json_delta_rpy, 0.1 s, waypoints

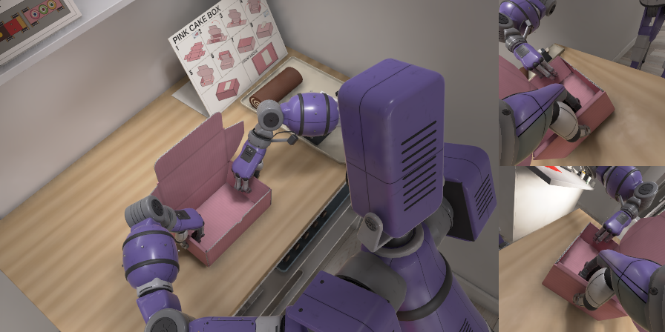R 504 -111 53, 1 -2 -100, 3 100 -2, 16, tips 15 31 124, 24 61 124, 7 61 124, -10 44 57. L 514 128 47, 2 12 -99, 24 96 12, 4, tips 16 -34 124, 23 -55 124, 6 -52 123, -10 -43 56. Base. Camera 0 474 1178, 39 -45 -80, -78 -63 -2

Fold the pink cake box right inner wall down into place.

{"right": {"position": {"x": 0.7, "y": -3.1, "z": -1.4}, "rotation": {"roll": 4.3, "pitch": 0.6, "yaw": -0.5}, "grip": 0.01, "thumb": {"thumb_x": 3.5, "thumb_y": 30.6, "thumb_z": -12.9}, "index": {"index_x": -2.0, "index_y": -10.9, "index_z": -4.0}, "middle": {"middle_x": -1.0, "middle_y": -11.1, "middle_z": -5.4}, "ring": {"ring_x": 0.1, "ring_y": -1.6, "ring_z": 1.2}}, "left": {"position": {"x": -0.2, "y": -0.2, "z": -4.1}, "rotation": {"roll": 0.2, "pitch": 0.4, "yaw": 0.1}, "grip": 0.01, "thumb": {"thumb_x": -1.7, "thumb_y": -19.6, "thumb_z": -7.0}, "index": {"index_x": -1.4, "index_y": 7.5, "index_z": -2.2}, "middle": {"middle_x": -0.5, "middle_y": 3.8, "middle_z": -1.3}, "ring": {"ring_x": -0.1, "ring_y": 0.2, "ring_z": 0.6}}, "base": {"forward": 0.2, "left": 0.0, "turn_left": 0.0}}
